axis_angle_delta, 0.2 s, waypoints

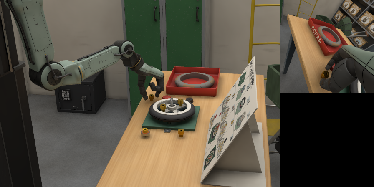R 287 471 29, 0 0 -100, 63 77 0, 18, tips 19 30 149, 20 83 150, 8 52 90, -13 49 79. Camera 1049 -1080 804, -42 81 -41, 89 45 -5

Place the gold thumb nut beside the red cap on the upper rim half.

position: -0.1 0.0 0.0; gripper: 1.3; thumb: 0.0 0.5 0.0; index: 0.0 -0.5 0.0; middle: 0.0 0.0 0.0; ring: 0.0 0.0 0.0
